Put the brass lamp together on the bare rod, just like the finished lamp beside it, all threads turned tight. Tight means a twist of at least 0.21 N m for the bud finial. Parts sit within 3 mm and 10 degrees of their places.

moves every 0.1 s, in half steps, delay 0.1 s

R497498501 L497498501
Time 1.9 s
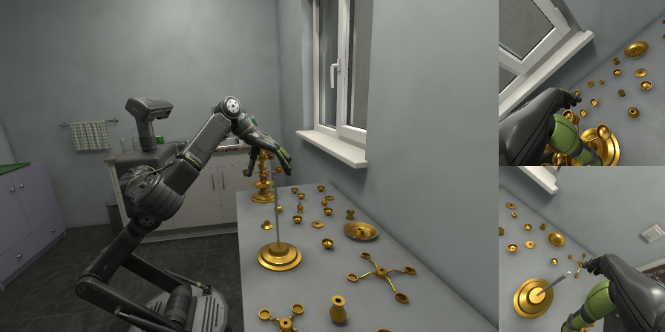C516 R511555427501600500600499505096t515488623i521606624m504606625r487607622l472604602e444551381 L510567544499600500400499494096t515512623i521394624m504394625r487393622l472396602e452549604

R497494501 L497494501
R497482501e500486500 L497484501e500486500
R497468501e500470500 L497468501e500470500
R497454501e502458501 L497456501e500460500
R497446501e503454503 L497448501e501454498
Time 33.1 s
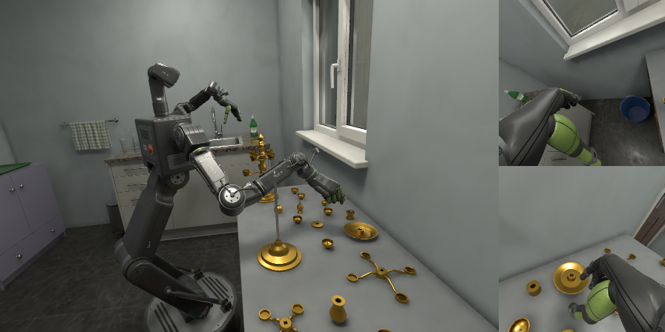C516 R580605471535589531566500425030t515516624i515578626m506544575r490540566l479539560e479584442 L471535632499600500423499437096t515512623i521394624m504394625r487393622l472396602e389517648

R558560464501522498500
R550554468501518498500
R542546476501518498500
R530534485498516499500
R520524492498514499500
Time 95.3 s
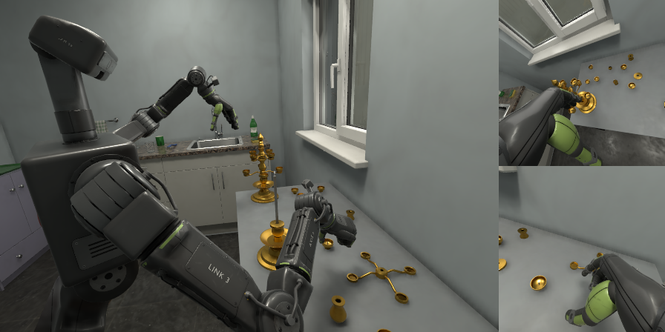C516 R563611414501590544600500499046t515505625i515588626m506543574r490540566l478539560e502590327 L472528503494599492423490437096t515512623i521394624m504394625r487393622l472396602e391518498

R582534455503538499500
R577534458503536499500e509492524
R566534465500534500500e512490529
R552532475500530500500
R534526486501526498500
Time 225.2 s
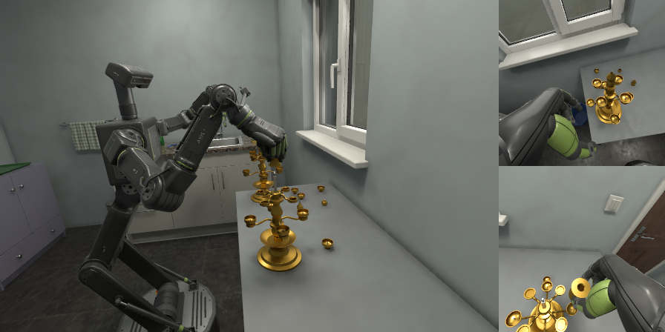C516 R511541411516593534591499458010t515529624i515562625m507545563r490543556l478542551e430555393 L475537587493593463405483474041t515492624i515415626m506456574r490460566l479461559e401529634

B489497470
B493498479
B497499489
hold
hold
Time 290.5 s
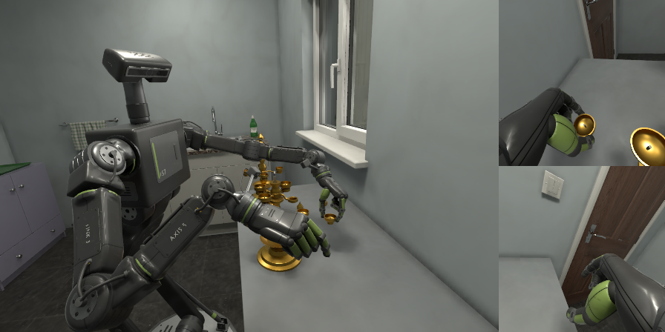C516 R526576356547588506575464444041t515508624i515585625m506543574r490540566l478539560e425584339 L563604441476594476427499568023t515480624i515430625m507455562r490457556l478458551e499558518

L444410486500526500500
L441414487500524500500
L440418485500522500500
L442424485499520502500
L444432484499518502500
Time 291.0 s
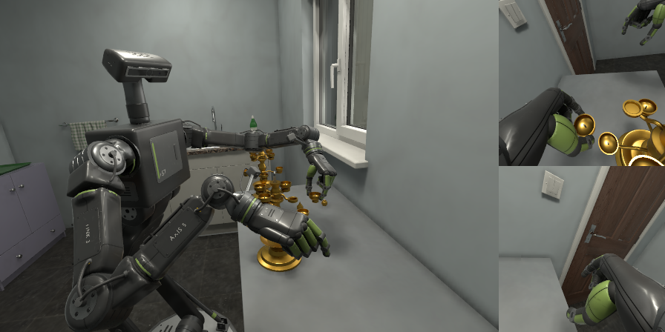C516 R526576356547588506575464444041t515508624i515585625m506543574r490540566l478539560e425584339 L549580437472594482444499583023t515480624i515430625m507455562r490457556l478458551e501549522

L450446486500518500500e505474497
L460466487500516500500
L473486491497512501500
L483498494497508501500
L492500499
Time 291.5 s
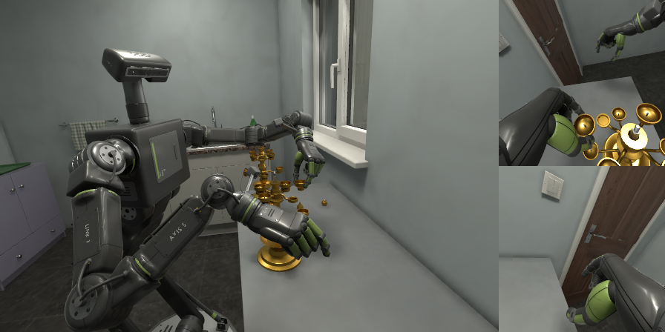C516 R526576356547588506575464444041t515508624i515585625m506543574r490540566l478539560e425584339 L537569433469594486457500590023t515480624i515430625m507455562r490457556l478458551e502544522

hold
hold
hold
L491500495
L483500488502500501500
L476502482
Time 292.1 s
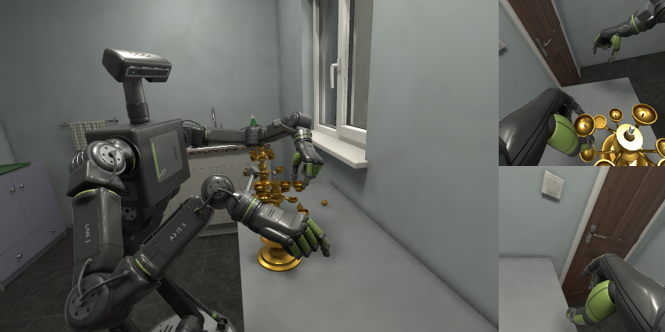C516 R526576356547588506575464444041t515508624i515585625m506543574r490540566l478539560e425584339 L535570432468594486458500591023t515480624i515430625m507455562r490457556l478458551e502545522

L473502479
L475504479502498501500
L480504483
L488506492
L494508498
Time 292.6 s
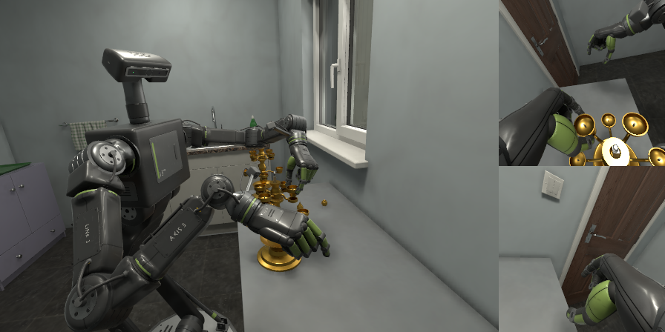C516 R526576356547588506575464444041t515508624i515585625m506543574r490540566l478539560e425584339 L530571426468594487457498590023t515480624i515430625m507455562r490457556l478458551e502545520

L499510502
L499512504t502486497i501513497r500500499
L497512503
L497510501
L499504502
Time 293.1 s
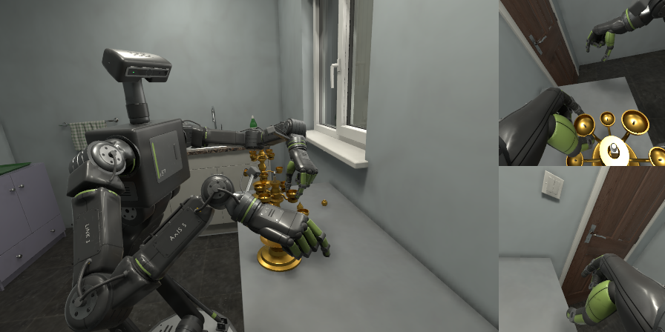C516 R526576356547588506575464444041t515508624i515585625m506543574r490540566l478539560e425584339 L530575426468594487457498590022t515480624i515430625m507455562r490457556l478458551e502547520

L499500502
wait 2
Lt500493499i501507499
Lt499500500i500500501
Lt500502500i500498500
Lt500504500i500496500
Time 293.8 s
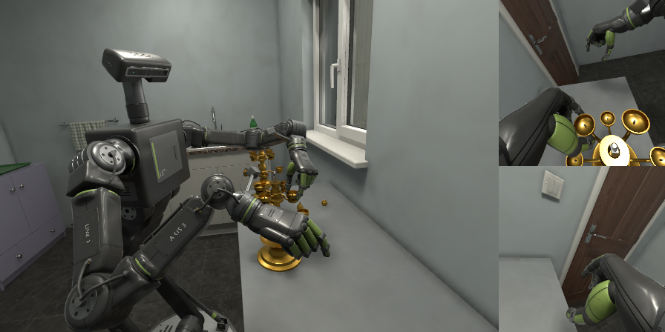C516 R526576356547588506575464444041t515508624i515585625m506543574r490540566l478539560e425584339 L530575426468594487457498590024t516481624i515429626m507455562r490457556l478458551e502548520

Lt500510500i500488499m500501503r500501502l500501501
Lt500512500i500486499m500501507r501503503l501503503
Lt499507500i500491500m500501508r500501505l500501504
Lt500502500m500500506r500501504l501501503
Lt500499500m500500505l500499504
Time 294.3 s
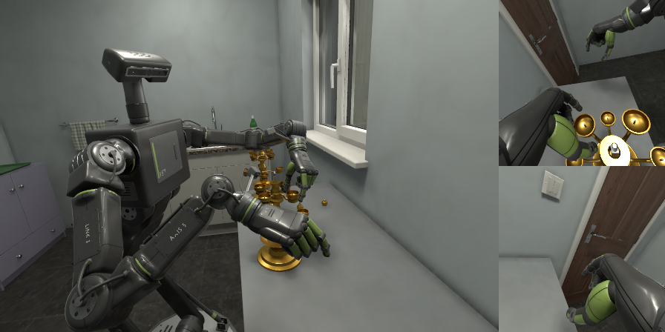C516 R526576356547588506575464444041t515508624i515585625m506543574r490540566l478539560e425584339 L530575426468594487457498590042t515493624i515414625m507457570r490459560l478460554e502548520

Lr500500502l501501504
Lr500500502l501501504
Lr500500502
L499490504r500500502l500500501
L503476505501498498500r500500502
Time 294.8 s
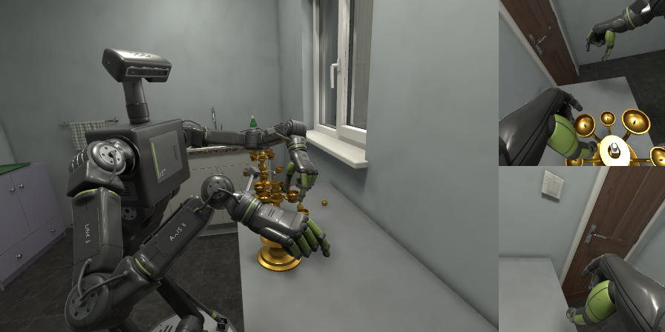C516 R526576356547588506575464444041t515508624i515585625m506543574r490540566l478539560e425584339 L530575426468594487457498590041t515492624i515414626m507457574r490459564l479461559e502548520

L510458509501494498500r500500502
L513444511500492500500
L518428514500488500500
L522416518500484500500
L529406522500478500500e503446505
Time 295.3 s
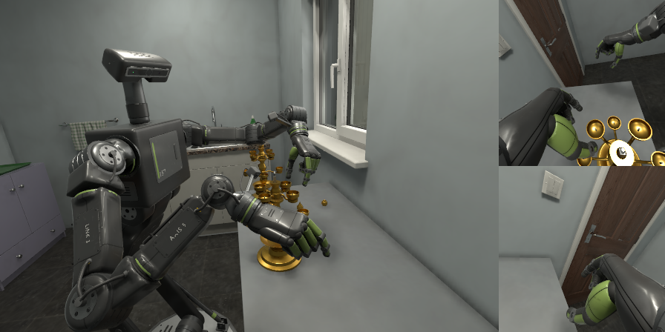C516 R526576356547588506575464444041t515508624i515585625m506543574r490540566l478539560e425584339 L534561429470594485450498587041t515492624i515414626m507457574r490459566l478461560e503542520

L531404527500474500500e503440505
L532406530500470500500e498444508
L533412534500468500500
L532426536500464500500
L530440537500462500500
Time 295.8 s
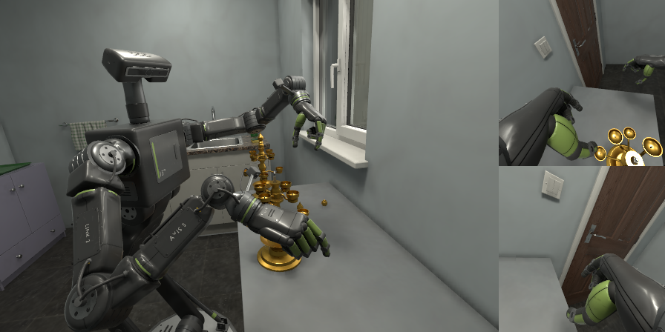C516 R526576356547588506575464444041t515508624i515585625m506543574r490540566l478539560e425584339 L544535437476594476426498568041t515492624i515414626m507457574r490459566l478461560e502525522

L527454538500464500500
L525464540498464499500
L521474540501462498500
L518482542501464498500
L515488543500464500500
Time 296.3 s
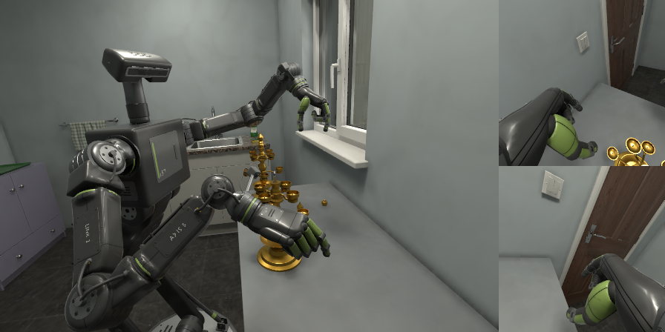C516 R526576356547588506575464444041t515508624i515585625m506543574r490540566l478539560e425584339 L551527446485594470409499541041t515492624i515414626m507457574r490459566l478461560e501520526

L513494544500464500500
L510498547500464500500
L509504551500462500500e486494531
L507508555500462500500
L504514560501464498500
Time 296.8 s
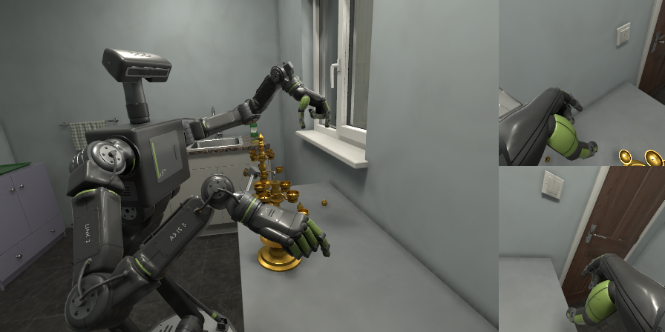C516 R526576356547588506575464444041t515508624i515585625m506543574r490540566l478539560e425584339 L555527458496594466400499508041t515492624i515414626m507457574r490459566l478461560e497518534

L502524564500464500500
L503534568500464500500
L503544575500464500500
L504554579500464500500
L506562580502464501500e474524542
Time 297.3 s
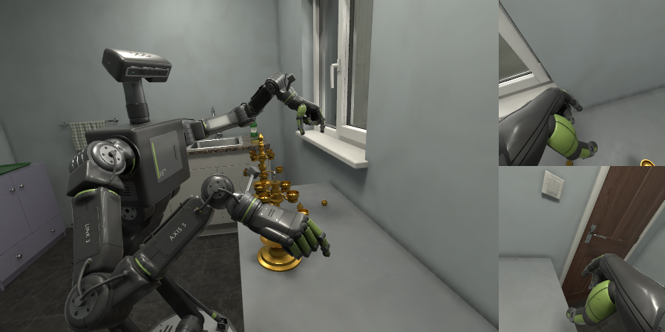C516 R526576356547588506575464444041t515508624i515585625m506543574r490540566l478539560e425584339 L557536477509594466404499474041t515492624i515414626m507457574r490459566l478461560e492522545

L506568578502464501500e472520539
L509570575500466500500
L512572573500468500500
L512574571500470500500
L516576568500470500500
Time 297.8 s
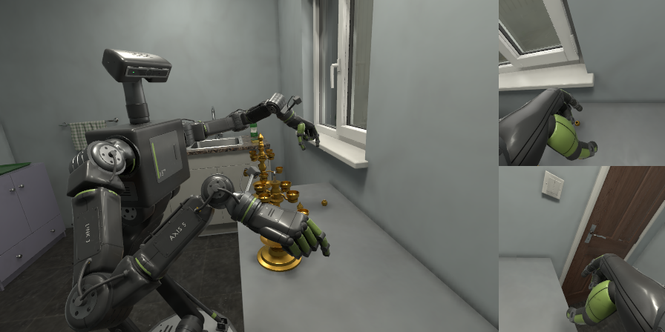C516 R526576356547588506575464444041t515508624i515585625m506543574r490540566l478539560e425584339 L560558500519594472418499442041t515492624i515414626m507457574r490459566l478461560e483530557

L516578566500470500500
L517578564500470500500
L518580561500470500500
L519582557503472499500e497518501
L522584556503472499500
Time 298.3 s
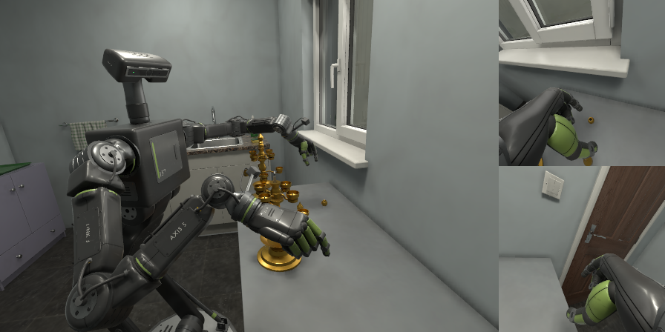C516 R526576356547588506575464444041t515508624i515585625m506543574r490540566l478539560e425584339 L565578516525594477435499424041t515492624i515414626m507457574r490459566l478461560e480536560

L523584552500472500500
L523588545500472500500
L526590542500472500500
L528592536500472500500
L528592530501474498500
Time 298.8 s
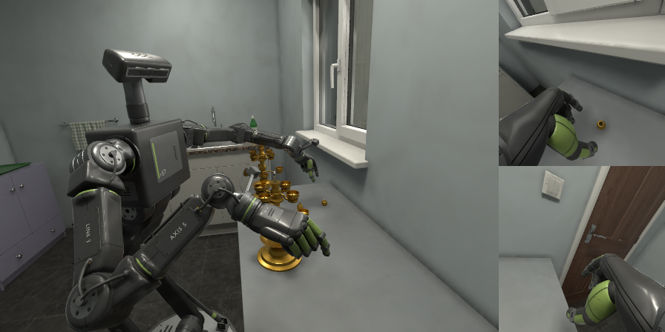C516 R526576356547588506575464444041t515508624i515585625m506543574r490540566l478539560e425584339 L573602530530594485457499410041t515492624i515414626m507457574r490459566l478461560e483544556

L525586519501476498500e528534452
L523576512500480500500
L522558505500484500500
L515546501501488498500
L509528497501492498500
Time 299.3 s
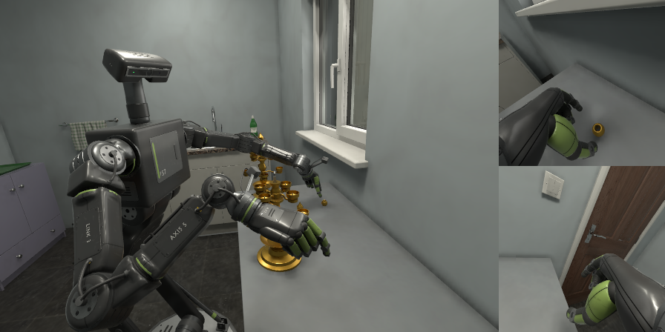C516 R526576356547588506575464444041t515508624i515585625m506543574r490540566l478539560e425584339 L580623534533594491475500403041t515492624i515414626m507457574r490459566l478461560e490554544

hold
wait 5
L498496499
hold
L498496499
hold
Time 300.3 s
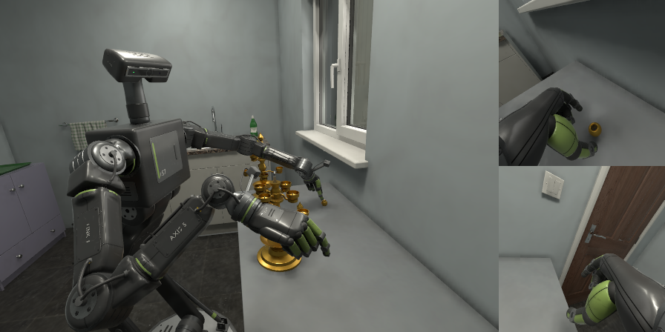C516 R526576356547588506575464444041t515508624i515585625m506543574r490540566l478539560e425584339 L581626534533594492477500403041t515492624i515414626m507457574r490459566l478461560e491556540

L500500500t500495500i501503500
L505512497
L511528493502498501500i500503500
L513536494t500496500i500504500
L509536497i500504500
L503526499t500497500i500505500
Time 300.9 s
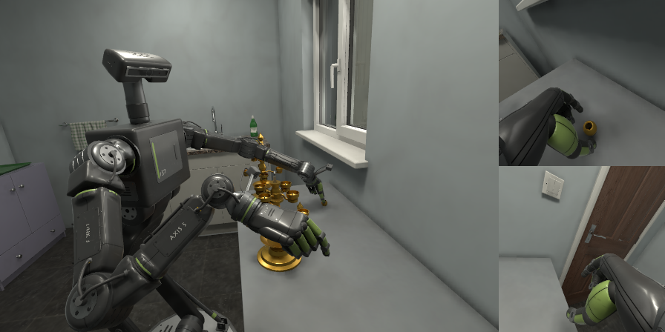C516 R526576356547588506575464444041t515508624i515585625m506543574r490540566l478539560e425584339 L583631533533594493478501402034t515486624i515418626m507457574r490459566l478461560e493559534

L501514498t500497500i500505500
L497504501t500496500i500506500
Lt500496500i500506500
Lt500496500i500506500
L498498499t500496500i500506500
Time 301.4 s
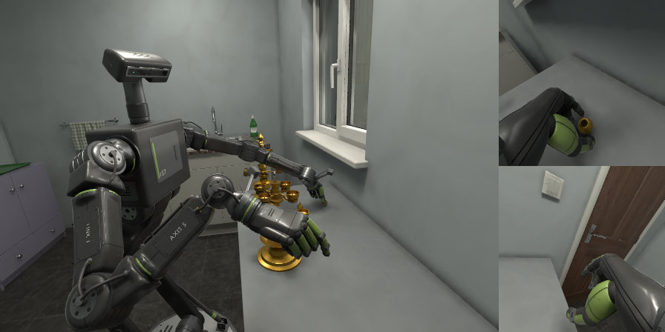C516 R526576356547588506575464444041t515508624i515585625m506543574r490540566l478539560e425584339 L584635533533594493478501402024t515481624i515427626m507457574r490459566l478461560e494562531

Lt500496500i500507500
Lt500496500i500507500
Lt499496500i500507500
Lt500496500i500503499
Lt500494499i501507498
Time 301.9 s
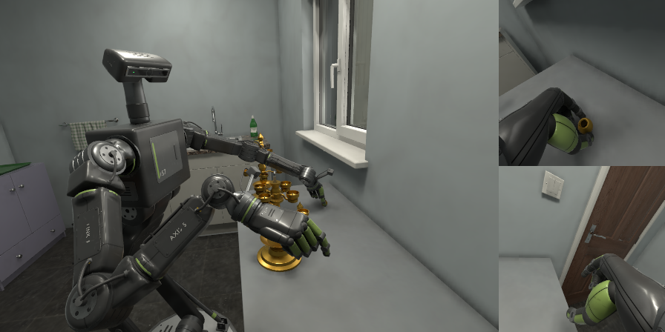C516 R526576356547588506575464444041t515508624i515585625m506543574r490540566l478539560e425584339 L584636533533594493478501402015t515476625i515436626m507457574r490459566l478461560e494562531

Lt501488497i502513496m500500497r500500497l501499498
Lt501482495i503518494
Lm500500497r500500497l501500497
Lt501482495i503519494m500500497r500500497l500500498
Lm500500497l500500498
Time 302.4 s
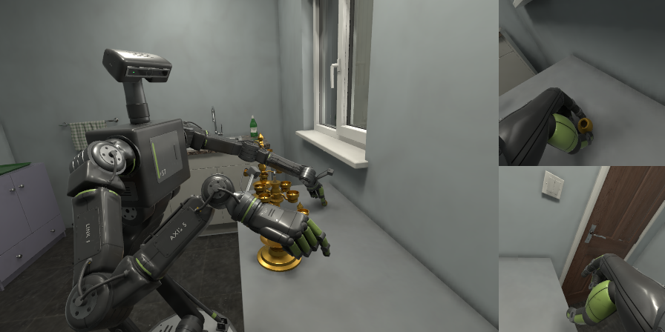C516 R526576356547588506575464444041t515508624i515585625m506543574r490540566l478539560e425584339 L584636533533594493478501402013t515475624i515437626m507456571r490459563l479460557e494562531

Lm500500497r500500497l500500498
hold
Lt502482495m500500497r500499497l501499498
hold
Lm500500497r500499498l500499498
L498494499
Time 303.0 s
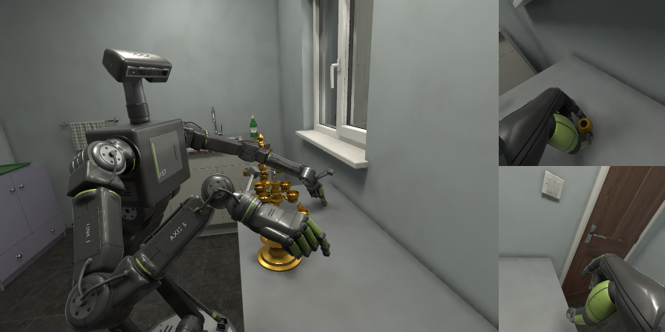C516 R526576356547588506575464444041t515508624i515585625m506543574r490540566l478539560e425584339 L584636533533594493478501402013t515475624i515438626m507456566r490459558l479460553e494562531

L498490499m499499498r499499498l500499498
L498486499
L496484501
L496482501
L497478501
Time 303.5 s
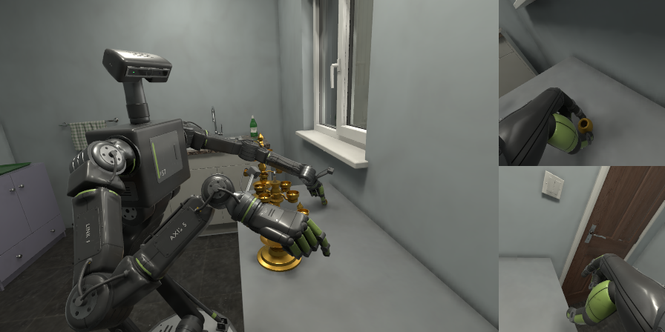C516 R526576356547588506575464444041t515508624i515585625m506543574r490540566l478539560e425584339 L584633533533594493478501402013t515475624i515438626m506455563r490458556l478458551e493560533

L498468499
L498456499500502500500
L497440497500506500500e498468527
L494426494500508500500e498462531
L491412489500508500500e496458532
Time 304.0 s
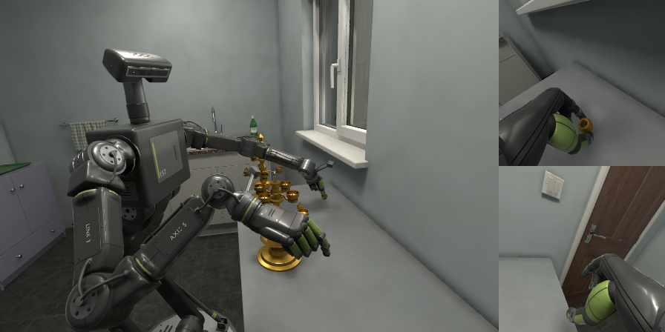C516 R526576356547588506575464444041t515508624i515585625m506543574r490540566l478539560e425584339 L584624533533594493476501403013t515475624i515438626m506455563r490458556l478458551e493556537

L487404481500510500500
L481398473500512500500
L476402463500514500500
L471410453500518500500
L466418443500520500500
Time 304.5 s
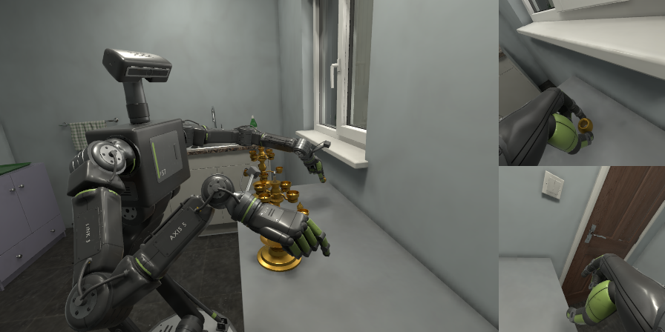C516 R526576356547588506575464444041t515508624i515585625m506543574r490540566l478539560e425584339 L580600526532594490467501406013t515475624i515438626m506455563r490458556l478458551e490545546

L459428432500520500500e496468511
L455436426500522500500
L452446421499524502500
L451454419499524502500
L447460417500526500500
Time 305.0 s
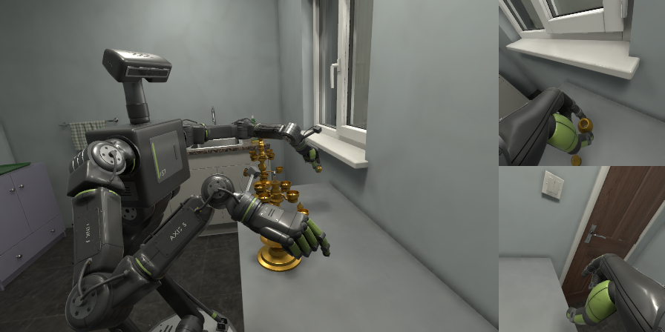C516 R526576356547588506575464444041t515508624i515585625m506543574r490540566l478539560e425584339 L568581506529594483447501415013t515475624i515438626m506455563r490458556l478458551e489538549

L445462417498528499500
L444464419498530499500e508486490
L444460421500530500500e511484487
L443458423500532500500e511484485
Re503500499 L441460424499532502500e513486481
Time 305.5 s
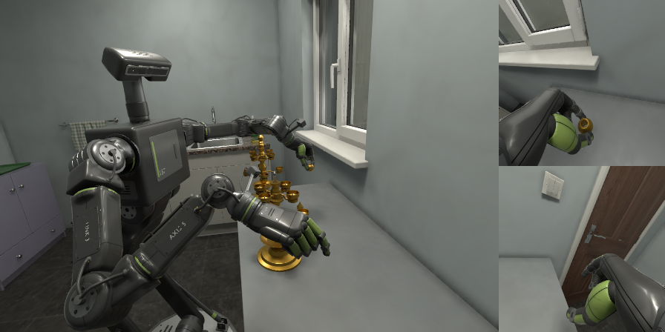C516 R526576356547588506575464444041t515508624i515585625m506543574r490540566l478539560e425583339 L555571485525594476428501430013t515475624i515438626m506455563r490458556l478458551e491535547

L440452426499532502500e516480478
L438456427500530500500e517484474
L438454425500528500500e519478468
L439454428500526500500
L439456428500524500500
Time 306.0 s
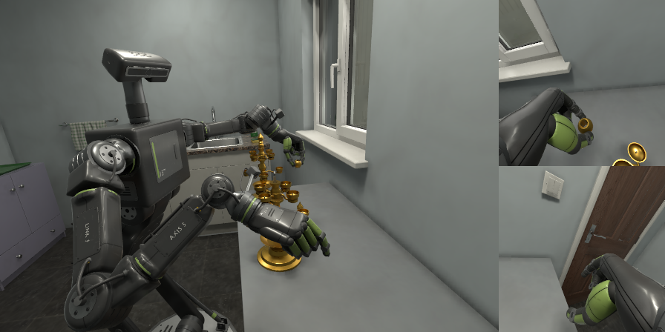C516 R526576356547588506575464444041t515508624i515585625m506543574r490540566l478539560e425583339 L539560465516594470412501453013t515475624i515438626m506455563r490458556l478458551e495530541

L439456428499524502500
L439460428499524502500
L443464431498524499500
L450476440500522500500e513478454
L460486453500522500500
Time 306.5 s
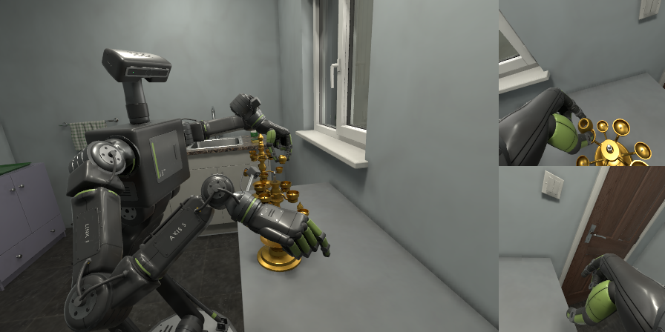C516 R526576356547588506575464444041t515508624i515585625m506543574r490540566l478539560e425583339 L524550444509594467403501475013t515475624i515438626m506455563r490458556l478458551e501525527

L475496473498518499500
L487504489498514499500
L494504498
hold
hold
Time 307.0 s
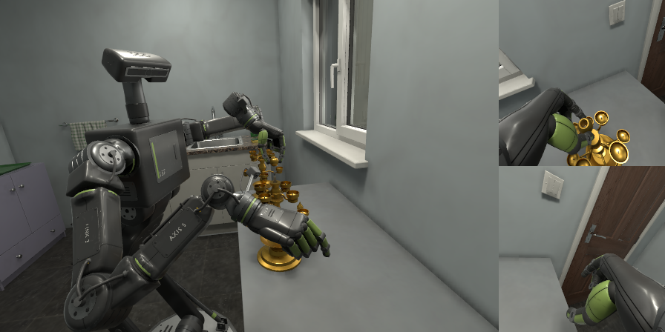C516 R526576356547588506575464444041t515508624i515585625m506543574r490540566l478539560e425583339 L518549437505594466401501489013t515475624i515438626m506455563r490458556l478458551e502523523

hold
hold
L499498504
L498500506
hold
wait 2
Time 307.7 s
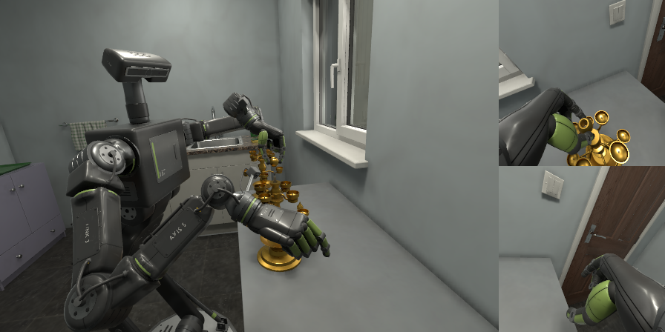C516 R526576356547588506575464444041t515508624i515585625m506543574r490540566l478539560e425583339 L518550437505594466401501488013t515475624i515438626m506455563r490458556l478458551e502524524

L497508501497500501500
L497518503497498503500
L499522504
L497520501
L497520501
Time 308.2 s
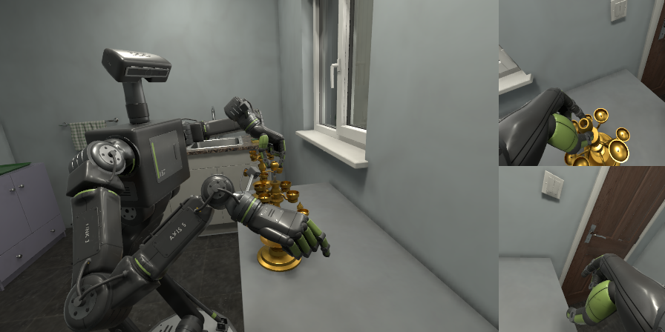C516 R526576356547588506575464444041t515508624i515585625m506543574r490540566l478539560e425583339 L518554437504594465401499487013t515475624i515438626m506455563r490458556l478458551e502526524

L497520501
L497520503
L497518503
L499520502
L499522502
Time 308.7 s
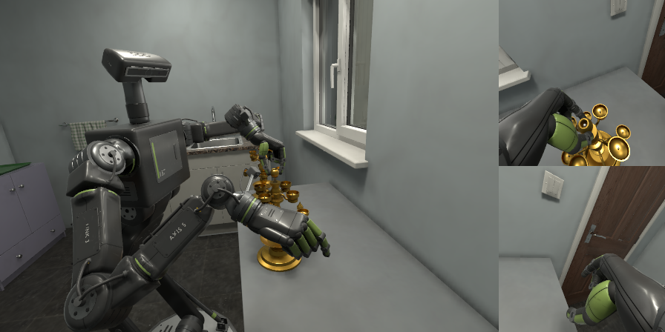C516 R526576356547588506575464444041t515508624i515585625m506543574r490540566l478539560e425583339 L518559437504594465401499488013t515475624i515438626m506455563r490458556l478458551e502530525

L497518501
L497514501
hold
hold
hold
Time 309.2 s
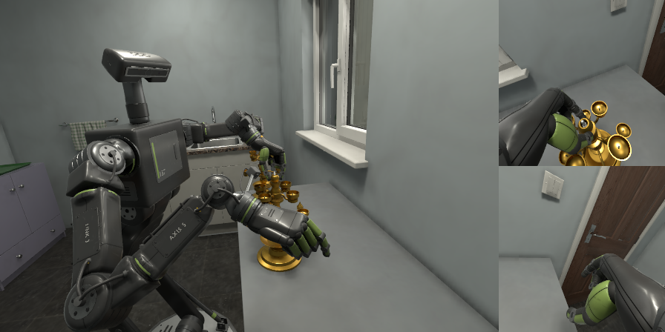C516 R526576356547588506575464444041t515508624i515585625m506543574r490540566l478539560e425583339 L518563437504594465401499488013t515475624i515438626m506455563r490458556l478458551e502532525

Li502513496r500499500l499500500
Lt501488497i502510497m500501503
Lt500503502i500490502m500503521r500500501l500500501
Lt500521502i504472502m499485549r500501502
Lt499530500i504466500m498453555r500502506l501502505
Lt500530497i505476498m499437536r500503506l501502507
Lt500519496i506483496m502452513r500501507l501501503
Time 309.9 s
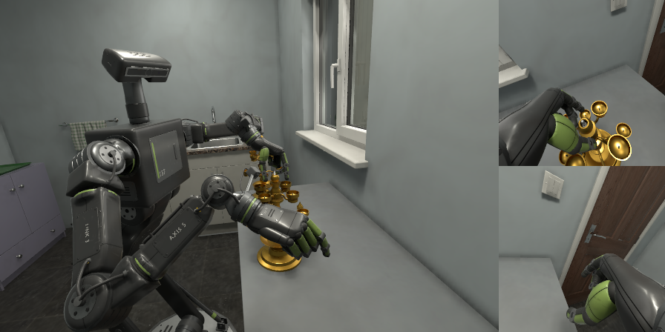C516 R526576356547588506575464444041t515508624i515585625m506543574r490540566l478539560e425583339 L518563437504594465401499487052t515493626i518411628m505442612r490459559l478459553e502532525

Lt500509498m502479500l500500502
Li502494498r500500502l500500502
Lt500501500r500500501
Lm500499500
L499498504t500495501i500505500m500506500
